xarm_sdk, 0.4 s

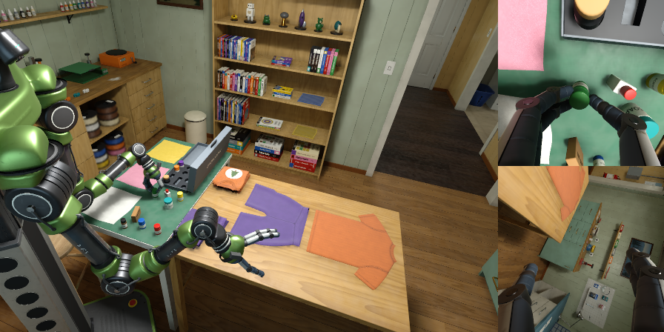R 624 -416 1120, 91 -27 -31, 38 26 89, 126, tips 0 -75 146, 12 74 147, -12 74 147. L 389 352 850, 0 0 -100, 71 -70 0, 20, tips 0 18 145, 12 -19 147, -12 -19 146. Base. Camera 274 -916 1895, 38 72 -58, 90 -43 6
right.set_servo_cartesian([624.2, -416.1, 1120.3, 109.5, 19.6, 80.3])
right.set_gripper_position(850)
right.move_thumb(0.0, -74.8, 145.6)
right.move_index(11.5, 73.6, 146.7)
right.move_middle(-11.5, 73.6, 146.7)
left.set_servo_cartesian([388.5, 352.2, 849.5, -179.9, 0.1, 45.2])
left.set_gripper_position(137)
left.move_thumb(0.0, 18.3, 145.3)
left.move_index(11.5, -19.4, 146.7)
left.move_middle(-11.5, -18.8, 146.1)
base.move(0.0, 0.0, 0.0)

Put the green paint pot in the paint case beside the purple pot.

right.set_servo_cartesian([624.0, -416.1, 1120.4, 109.5, 19.5, 80.3])
left.set_servo_cartesian([388.4, 352.1, 882.5, -179.9, 0.1, 45.2])
left.set_gripper_position(39)
left.move_thumb(0.0, 10.9, 143.1)
left.move_index(11.5, -12.2, 144.6)
left.move_middle(-11.5, -14.8, 145.0)
